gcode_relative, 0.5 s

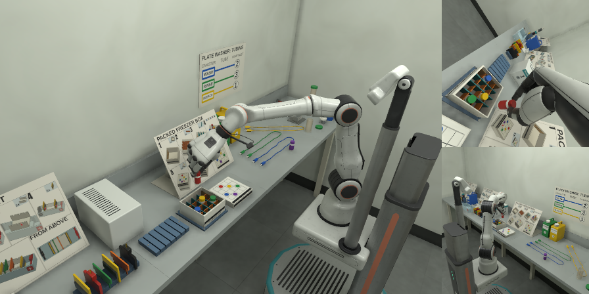R 540 432 177, 42 -3 -91, 3 100 -1, 9, tips 21 45 176, 22 87 178, 10 64 89, -15 61 79, -32 60 72. Base. Camera -196 1258 945, 52 -69 -50, -78 -62 4

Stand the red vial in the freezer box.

G91 G1 X-7.6 Y37.3 Z-30.5 A0.1 B0.2 C1.4 S0.0
